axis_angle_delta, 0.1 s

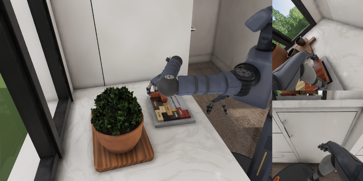R 236 -74 711, -33 49 -81, 83 56 -1, 96, tips 15 -12 123, 21 106 124, 4 106 125, -13 107 122, -28 104 102. L 504 266 958, 0 0 -100, -66 -76 0, 84, tips 16 3 125, 24 -95 126, 7 -96 126, -10 -42 56, -22 -41 51. Base. Camera -142 1123 1649, 59 -61 -53, -74 -66 -6

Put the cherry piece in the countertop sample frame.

right position: 0.0 0.0 0.0
left position: 0.2 -0.2 -0.2; rotation: -0.33 0.75 0.58 1.3; gripper: 6.9; thumb: 0.2 -3.4 0.1; index: -0.1 1.9 0.1; middle: -0.1 1.8 -0.1; ring: 0.0 0.0 0.0; little: 0.1 0.1 0.1
base: 0.0 0.0 0.0
